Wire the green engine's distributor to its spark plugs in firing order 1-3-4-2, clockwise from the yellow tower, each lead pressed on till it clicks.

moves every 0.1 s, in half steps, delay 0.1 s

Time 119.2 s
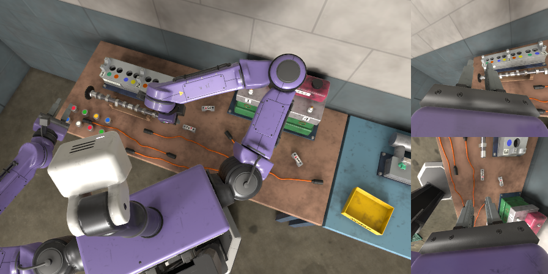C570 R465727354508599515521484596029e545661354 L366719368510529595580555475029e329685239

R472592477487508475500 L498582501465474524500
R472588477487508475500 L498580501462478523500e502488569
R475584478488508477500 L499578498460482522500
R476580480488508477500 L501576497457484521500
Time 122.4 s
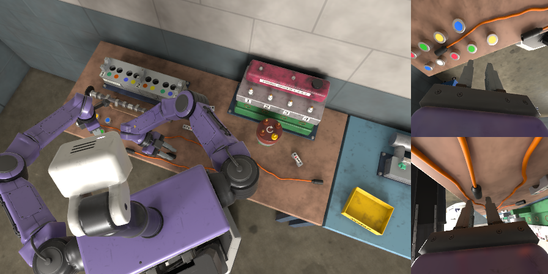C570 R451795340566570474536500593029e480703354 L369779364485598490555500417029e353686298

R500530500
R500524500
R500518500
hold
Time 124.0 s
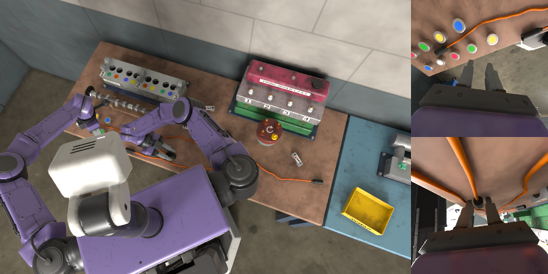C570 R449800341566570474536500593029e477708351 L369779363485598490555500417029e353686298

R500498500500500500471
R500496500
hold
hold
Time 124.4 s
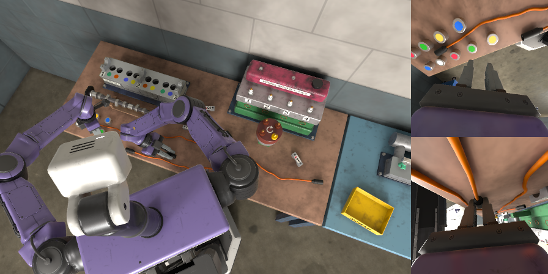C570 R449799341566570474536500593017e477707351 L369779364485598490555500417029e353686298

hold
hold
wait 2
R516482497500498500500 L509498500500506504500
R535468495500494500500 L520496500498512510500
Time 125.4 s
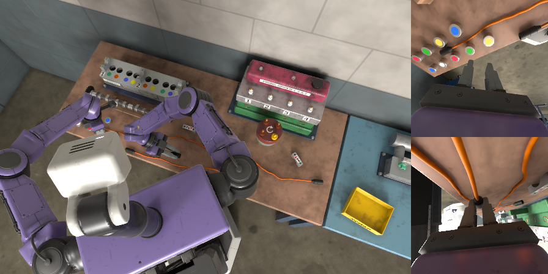C570 R456794340567571478532500595017e484701357 L373779363477597491547503412029e357684301

R601488496499486498500 L556490497495536528500
R600494499499488498500 L555492500495536528500
R602496503500486500500 L555494500495538528500
R602496503500486500500 L555498500495538528500
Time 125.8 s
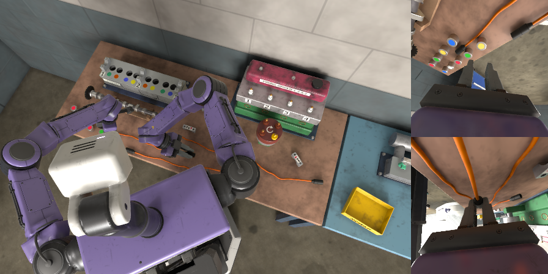C570 R473791339569571482525500597017e496696362 L382777363460591495526506404029e366680307

R603498504499486498500 L553502500495538528500
R604498506499488498500 L551508501495538528500
R604500506499488498500 L547518503495538528500
R604498506500486500500 L543530503495536528500
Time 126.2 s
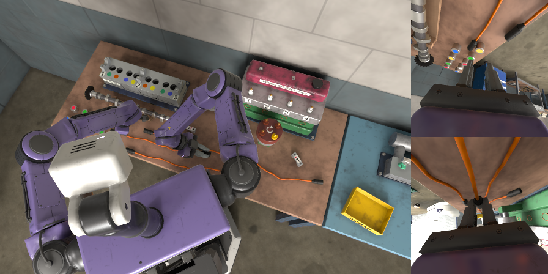C570 R490791340570570488517500598017e507692365 L391777363445583503504506400029e378679312

R600500503500486500500 L537546503495536528500
R593498502500488500500 L529556502496534526500
R566500501500492500500 L518546501497526517500
R535498500 L509526500498514510500
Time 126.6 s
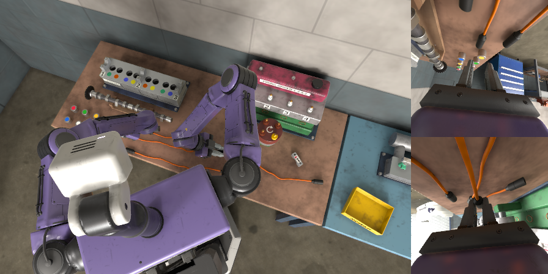C570 R507791341570571493510500599017e518687365 L398783364433573513482502402029e391684316

hold
hold
hold
hold
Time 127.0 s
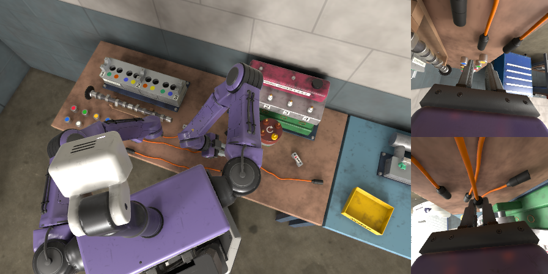C570 R512791341570571494508500600017e521686365 L399787364431571517476500403029e394687316

hold
L507514501500508500500
L514528502499514498500
L513538501e499534498
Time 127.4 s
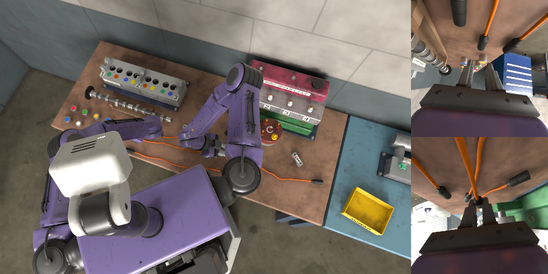C570 R512791341571571494508500600017e521686365 L399787364431571517476500403029e394687316

L507538501500508500500e494542496
L502540499e493544494
L500540500e500544496
L500538500e505538496
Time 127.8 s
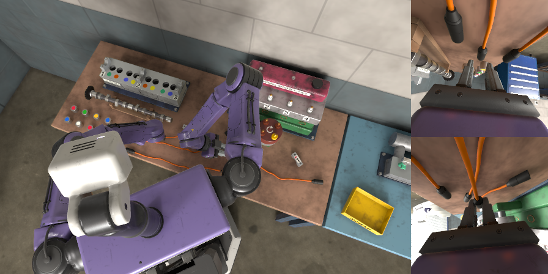C570 R511791341571571494508500600017e521686365 L401793364433571521470500405029e394693316

L500530500e507528497
L502520499
hold
hold
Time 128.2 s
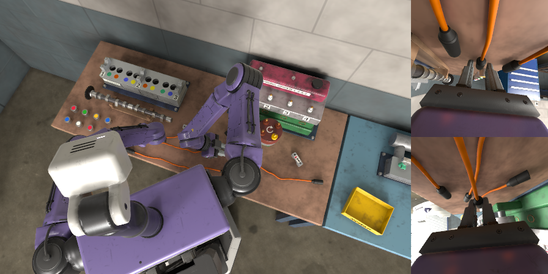C570 R511790341571571494508500600017e521686365 L401799364433571521470500405029e395698315

hold
L498500501500500500471
hold
hold
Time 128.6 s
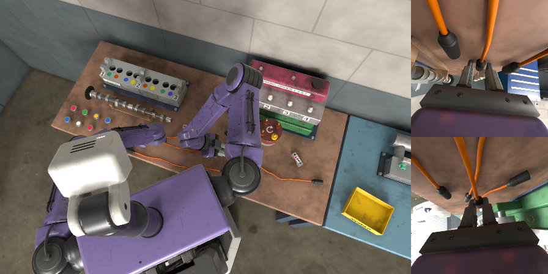C570 R511791341571571494508500600017e521686365 L401799364433571521470500405028e395699315

L499500498
hold
hold
hold
R496474500501500506500 L504472498503488492500
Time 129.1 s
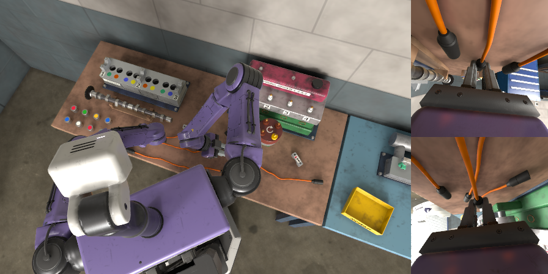C570 R511790341571571494508500600017e521686365 L401799364433571521470500405017e395699315

R489444500500500515500 L508444494506478484500
R486416502502500523500 L507414492509468476500
R485406500502500525500 L505406487508464474500
R483410501502500525500e585432469 L496408482510462474500
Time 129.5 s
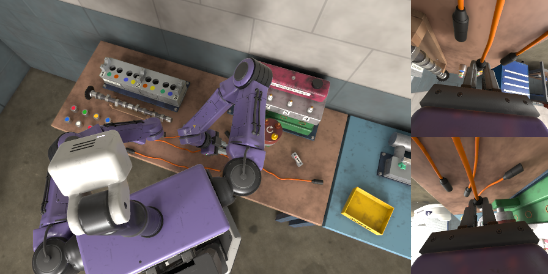C570 R510782341564577495508500600017e526680364 L402791363437576516481505402017e391693315

R479420503502500525500 L490420478508460474500
R473438508501500526500 L485436472510462474500
R464454512501502526500 L484450465507462473500
R456472515501502526500 L483464457509462472500
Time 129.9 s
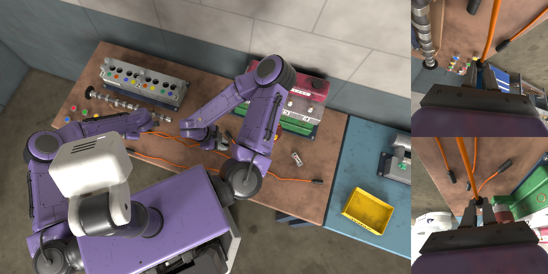C570 R506769342551586496508500600017e540669359 L400778359447584508505512401017e379682313

R451482518502502525500 L481474454509462472500
R446494517503502527500 L482484451509462472500
R443500519503500527500 L482490449509464472500
R441508520504502529500 L483496446509464472500
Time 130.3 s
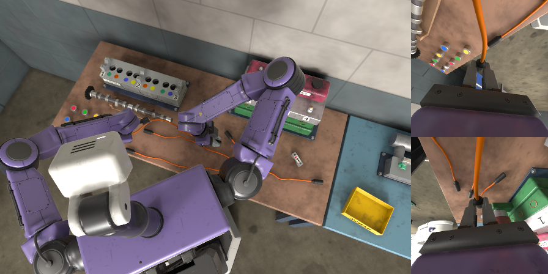C570 R498766345538592496509500600017e546668356 L397773352460592503528515405017e365679306

R437514521502500530500 L484500444509464472500
R433518521502502530500 L485504443509464472500
R428522521502500530500 L487508442507464473500
R423524519504502529500 L487510442507464473500
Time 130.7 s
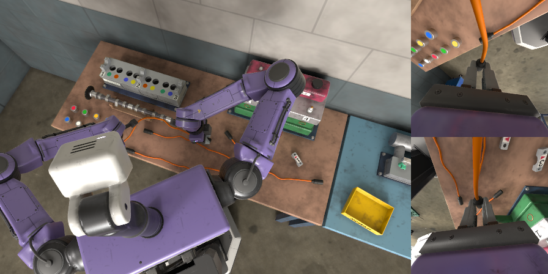C570 R488768348523597497510500600017e547671356 L395773343476597501549514414017e352680297

R419526521504502529500 L490512443509464472500
R417528520504502529500 L493510444508464470500
R414528519502500530500 L494512443508464470500
R410530518502500530500 L496512443508464470500
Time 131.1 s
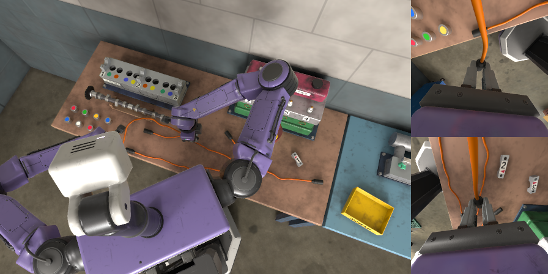C570 R474773352507600499511500599017e543675359 L393775333492600503568508427017e341684284

R413528517503500527500 L500512447508466474500
R437520511503500521500 L501508462505476482500
R465510505 L502504479502488490500
hold
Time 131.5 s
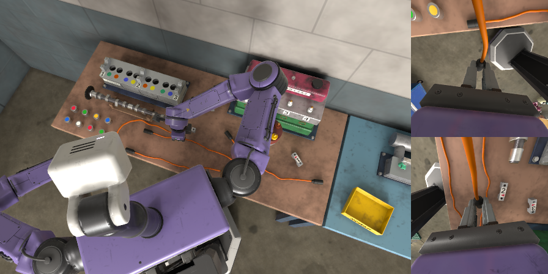C570 R461777354493600501511500599017e538680361 L393777325505600507580500440017e334688270

hold
hold
hold
B500500498
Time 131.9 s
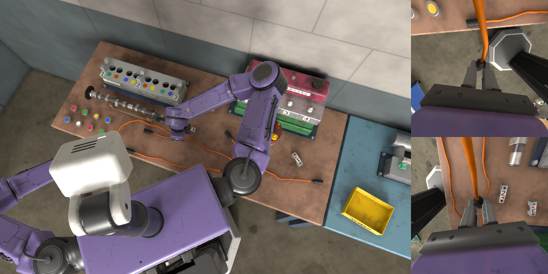C570 R461777354491600501511500599017e538681361 L393777325506600507581500441017e333689269

B499500490
B499500479
R504500500 L503500501 B498500467
B498500456
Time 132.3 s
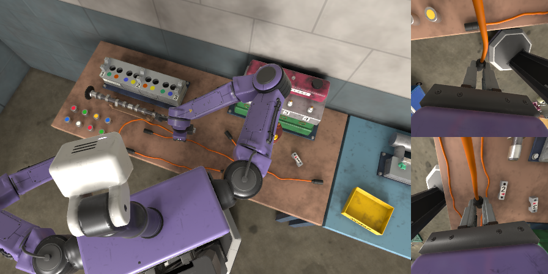C570 R464777354492600501514500599017e541681359 L396777327506600507578499438017e334689272

B497500446
L503498501 B497500438
B496500431
B496500424
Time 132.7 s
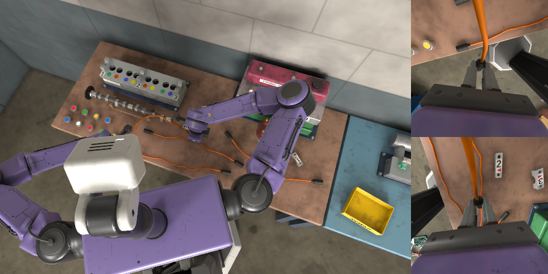C570 R481777352492600502530500595017e556681346 L409777336507600505567499426017e339689290

R502500499 B496500420
B497501417
B497501415
L500500500 B496501414
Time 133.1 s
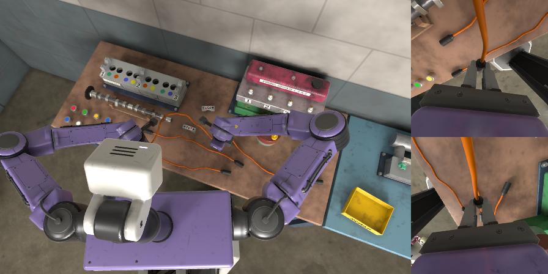C570 R504777343493600504550500586017e575681322 L430777344508600504549499413017e351689315

B496501416
B497501421
B497501427
B497501432
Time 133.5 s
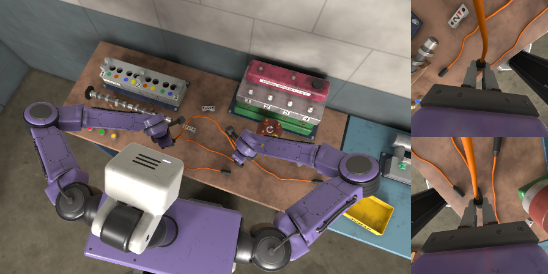C570 R525777330494600506569500572017e589681292 L453777348508600502528500404017e369689338

B498501440
B499501449
B499501458
R498500501 L498500501 B499501469
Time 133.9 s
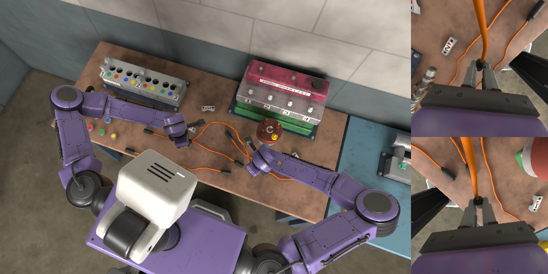C570 R537777318495600507580500560017e594681269 L469777348509600501512500401017e386689352

B500501482
R496498502
L496500502
hold
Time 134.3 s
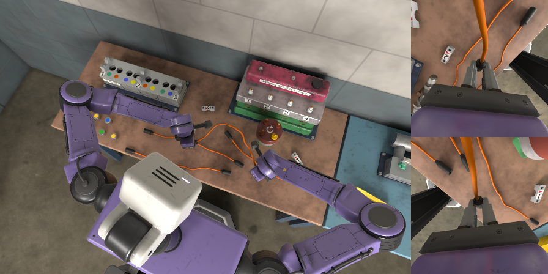C570 R540777315495600507582500557017e595681261 L474777347509600500508500400017e392689356

hold
hold
R513486505510510502500 L523480518500500491500 B500500500
R524472514517518503500 L546458539503498481500
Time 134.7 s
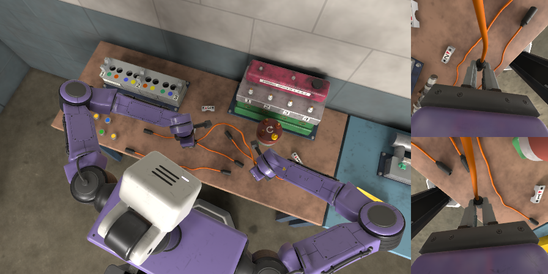C570 R540777315495600507582500557017e595681261 L473777347509600500507499400017e392689356

R534458522527528506500 L570440559504496474500
R536452528529532507500 L582430562504496470500
R536450532532534508500 L591428562503496468500
R533448535532534508500 L598428562503498468500
